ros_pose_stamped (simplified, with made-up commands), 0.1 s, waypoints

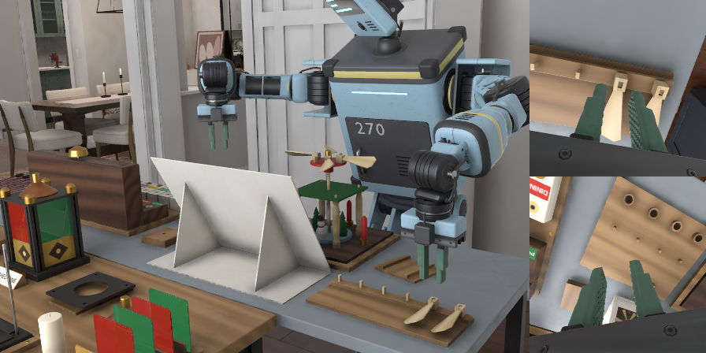R 390 -400 232, 0 0 -100, -61 79 0, 26. L 627 365 84, -4 0 -100, 5 100 0, 24. Base. Camera 1658 788 551, -76 -61 -24, -62 78 -4
right_pose: {position: {x: 0.3901, y: -0.4000, z: 0.2323}, orientation: {x: 0.324, y: -0.946, z: 0.001, w: 0.001}}
right_gripper: {position: 0.0257}
left_pose: {position: {x: 0.6267, y: 0.3652, z: 0.0844}, orientation: {x: -0.026, y: -0.999, z: -0.001, w: 0.022}}
left_gripper: {position: 0.0240}
base: {forward: 0.0000, left: 0.0000, turn_left: 0.000}

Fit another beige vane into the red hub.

right_pose: {position: {x: 0.3891, y: -0.4006, z: 0.2324}, orientation: {x: 0.324, y: -0.946, z: 0.001, w: 0.001}}
left_pose: {position: {x: 0.6294, y: 0.3691, z: 0.0625}, orientation: {x: -0.013, y: -1.000, z: -0.001, w: 0.022}}
base: {forward: 0.0005, left: -0.0004, turn_left: -0.001}
